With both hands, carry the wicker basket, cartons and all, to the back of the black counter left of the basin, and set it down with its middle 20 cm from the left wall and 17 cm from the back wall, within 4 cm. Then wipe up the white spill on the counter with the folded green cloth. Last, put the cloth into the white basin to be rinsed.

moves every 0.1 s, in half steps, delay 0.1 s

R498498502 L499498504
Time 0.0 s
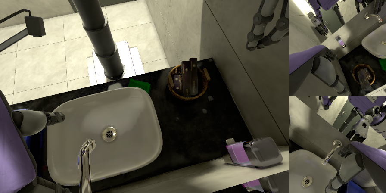C568 R444602248500600500525500403168t526482716i537682718m507683719r478684713l451681680e312530295 L567582342500600500475500597168t526518716i537318718m507317719r478316713l451319680e551606443

hold
Ri501500500m501500500r500482502l500496502 L500498502
Ri503500500m502500500r501428488l503461511
Ri504500500m503500500r503397448l510407492
Rm503500500r504412407l513394444
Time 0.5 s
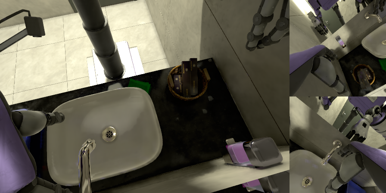C568 R444602248500600500525500403168t526482716i539682718m508683719r478634710l453656689e312530295 L567582342500600500475500597168t526518716i537318718m507317719r478316713l451319680e552606443

Rr503460419l509432421
Rr502493457l502481437
Rl500500476
Rt500501500i501498501m500499500r501500497l501502490 Lt500499500i500501500m500501500r500501500
R497496513t500509502i501488501m500491500r500500498 L498502500t500491501i500509501m500509500r500509500l500506504
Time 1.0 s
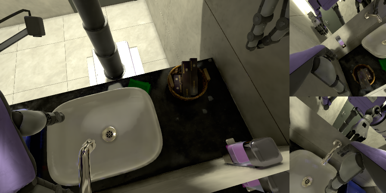C568 R444602248500600500524500403168t526481716i541682718m511683719r483570618l462567610e312530295 L567582342500600500475500597168t526518716i537318718m507317719r478316713l451319680e552606443

R494494528500502500500t500514502i500485501m500488500 L500510498500498500500t500488501i500514501m500512500r500512500l500509505
R492492549498506500500t500514501m500488500 L499518494500496502500t500484501i500514500m500512500r500512500l500507504
R488488568500508500500i500490499m500488500l500500499 L496526493498496502500t500487500i500512500m500512500r500512500
R485486587500508502500i500489500m500488500 L495534489498494500500t500487500i500512500m500512500r500512500l501508504
R482484602501508504500i500488500m500488500 L495542485500492500500t500487500i500513500m500512500r500512500
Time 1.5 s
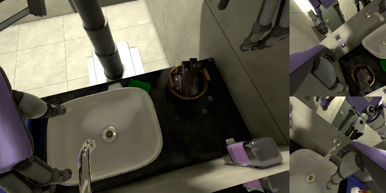C568 R442599259502600499520499402140t526499721i541663719m511666719r483570616l463568605e311532296 L566587340499600501473499596137t527499718i537337719m507334719r478333713l451328685e549607444

R489488607501508504500t500502498i500487500m500488500 L492544483500492502500t500486500i500512500m500512500r500512500l501507503
R500494602t500510500i500488500m500488500 L494546481498492502500t500488500i500512500m500512500r500512500l500506503
R519508596501498504500t500512500i500488500m500488500 L496548482498492500500t500490500i500512500m500512500r500512500l500511503
R538520588498492502500t500511500i500488500m500488500 L494548483498492500500t500491500i500512500m500512500r500512500l500509503
R556532578498484502500t500510500i500488500m500488500 L492546481498492500500t500491500i500512500m500512500r500512500l500512501
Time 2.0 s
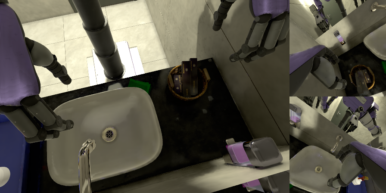C568 R442598285503600495516495401111t526508718i541643719m511647719r483570616l463568604e315540298 L565599335497600503466496594099t526481718i537357719m507353719r478353713l452345692e543609449

R572542568496478501500t500511500i500488500m500488500 L494546481498492500500t500491500i500512500m500512500r500512500l499506499
R581546562493476497500t500511500i500488500m500488500 L496548480498492500500t500491500i500512500m500512500r500512500
R586548563493476495500t500511500i500488500m500488500 L494548483498490500500t500491500i500512500m500512500r500512500l500507499
R584548565492476493500t500511500i500488500m500488500 L492546483498492502500t500491500i500512500m500512500r500512500l500510499
R584548563492474492500t500511500i500489500m501488500 L492546483496492501500t500491500i500512500m500512500r500512500l500510500
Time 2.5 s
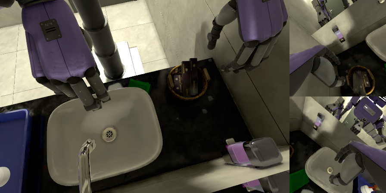C568 R463610301505599490534489407076t526524718i541624719m511628719r483570616l463568604e331549301 L563612329495600504458494591066t526467718i537376719m507373719r478372713l452359691e536611452

R584548563492474490500t500511500i500495500m501489500 L494548483498492500500t500491500i500511500m500512500r500512500l500511500
R586548563492476490500t500512500i500496500m500495500 L492548481498492500500t500490500i500505500m500511500r500511500l500512500
R584548563492476490500t500512500m500496500 L494546481498490500500t500490500i500504500m500505500r500505500l500511500
R583548561492474490500t500512500 L494546483498490500500t500490500m500504500r500503500l500512500
R583546561492474490500t500503499i500498499m500497499r500500499 L494546483498492500500t500494498i500506499m500503499l500510500
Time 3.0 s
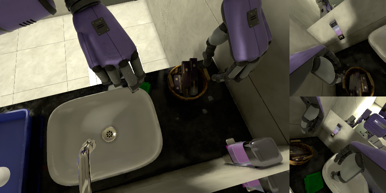C568 R486623317512598483554479418047t527542718i541615719m511615719r483570616l463568604e346559308 L562625324493600504451493587038t527452718i537389720m507388719r478387713l452377691e529612453

R583548561492474490500t501513497i499493498m499493498r500501496l501501496 L494546481498492500500t500498500i500501500m500501500l500503500
R583548561491476488500t500503500i500499500m500499500r500500499l501500500 L494546481498492500500t500495499i500503499m500501499l500503500
R583548561491476488500t500513498i500496499m500496499r500500497l500500498 L494546483498492500500t501486497i500506498m500503499
R579548560492476490500t499497501i501504501m500504501r500500502l500499502 L492546483498492500500t500499500i500499500m500501500
R576548557492478490500 L492542483498492500500t500495499i500502500m500502500
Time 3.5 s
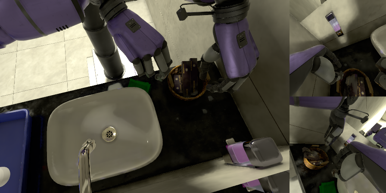C568 R510636332521595478569470434030t527554716i541610718m511611718r483570613l463568603e360567316 L560638318491600505445491583020t527440715i536395718m507391718r478388713l452385691e523613452

R569546550494482491500m500504501 L494538483498492500500t499508503i500494502m500498501
R557542543498486492500t500498501 L495532487498494500500
R541532530500492492500 L496524491498496500500
R525524521i500501500 L497516495498496498500t500502500m500499500
R513514513501498494500 L497506497
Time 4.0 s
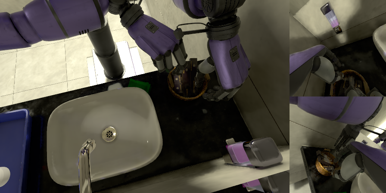C568 R526647342527594477575465444039t526549718i542614719m511614719r483570615l463568604e371573325 L559647314489599504440490580030t526446718i537390720m507390719r478388713l452385691e518614450

L498502500
R498500500
hold
hold
R498504502 L498502502
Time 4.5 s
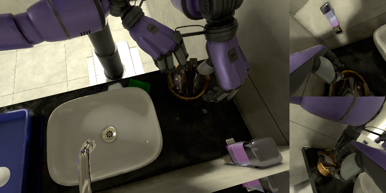C568 R527648343529593477575463445039t526549718i542615719m511614719r483570615l463568604e371575327 L559648313490599503440491579031t526447718i537390720m507390719r478388713l452385691e517614451

R500512502 L498510502
R500522502 L498522502
R498530502 L500532502
R498536502500498500500 L500536502
R498538500 L498536502
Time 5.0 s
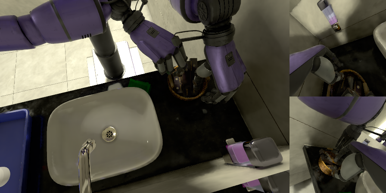C568 R527654343528593477575464445039t526549718i542615719m511614719r483570615l463568604e371577329 L559654313490599504440491579031t526447718i537390720m507390719r478388713l452385691e517614452

R498536500 L498536500498498500500
R498536500t500501500 L498536502t500499500i500502500r500501500l500501500
R498530502t500505500i500496500m500495500 L499532504t500495500i500506500m500504500r500505500l500505500
R500522502 L498522502i500506500l500505500
R500512502t500505500i500496500m500495500 L498512502t500495500i500507499m500505500r500505500l500506500
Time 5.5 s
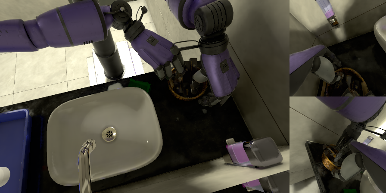C568 R527664343529593478576464445034t526552718i542613719m511612719r483570615l463568604e370581333 L559663313489599504439491579026t526444718i537393720m507392719r478391713l451388691e515614455

R498504502t500505500i500496500m500495500 Lt500496500i500507499m500505500r500505500l500506500
Ri500496500m500495500 L500498502500500500500t500496500i500506500r500505500l500506500
R498498502t500504500i500496500m500495500 Lt500496500m500505500r500505500l501506500
Rt500504500i500496500m500495500 Lt500496500i500504500m500505500r500505500l501506500
Rt500504500i500496500m500495500 Lt500496500i500506500m500505500r500505500l500506500
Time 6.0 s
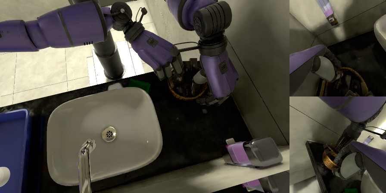C568 R527665343529593478575464445021t527558718i542607719m511604719r483570615l463568604e369582334 L559665313489599504439490579011t527438718i536402720m507399719r478399713l452397691e515614455

Rt500504500i500496500m500495500 Lt500496500m500505500r500505500l500505500
Rt500505500i500495500m500499500 Lt499495500i500505500m500505500r500505500l500504500
Rt500505500i500496500m500501500 Lt499495500i500501499m500505500r500505500
Rt500505500i500495500 Lt500499500i500502499m499500500r500505500l500503500
Rt499500500i500495500 Lt501492497i500506498m500501499r500505500l500504500
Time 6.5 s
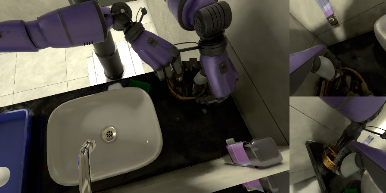C568 R527665343529593478575464445010t527565718i542600719m511601719r483570615l463568604e369582334 L559665313489599504439490579002t526434718i537406720m507405720r478407713l452404691e515614455

Ri500495500 Lt502485495i499510497m500503498r500504500
Ri500495500 Lt502480493i499512496m501505497r500503499
R500494502i500495500 L498494502r500504498
R500486500t501509498i499497499m500496499r500500498l501501498 L500486500t502480494i499512496m500505498
R501476496t502517495i498495497m500492497r500500495l501501496 L503476495
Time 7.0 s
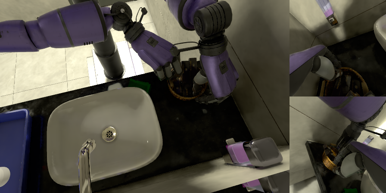C568 R527664343529593478575464445007t526564718i542593720m511602719r483570615l463568604e369582334 L559664313489599504440490579000t526431717i537408720m507405719r478410713l452408691e515614455

R502470489t502522493i498493497m499490496l501501495 L504470491500498500500r501503499
R505468478500496500500i498492497r500500495l501501496 L506468482500496500500t503482494i499513495
R508470463500494500500i498491497r500500495l501501496 L512470471500494500500
R510478444500490500500r499501495l501501496 L520478459500492500500
R513488431502488500500r499501495l501501496 L525488447502488500500
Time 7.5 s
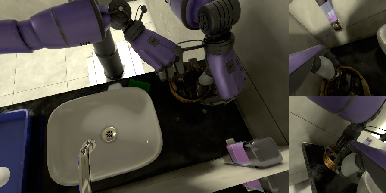C568 R529657337529593478577463448001t525569717i541593719m510598719r483570607l463570597e368578329 L561657308489599503437491577000t525430717i537407720m507405719r478412712l452408691e516614449

R515496419502486500500i498491496r499501495l500501496 L530494440500486500500
R515498413500484498500 L529498436500484498500
R515498411500484498500t504518494r500501496l500501496 L531500436500484498500
R515498411502484498500 L530500434497484497500
R516500408501486496500r500502497l500501497 L531502436497484497500
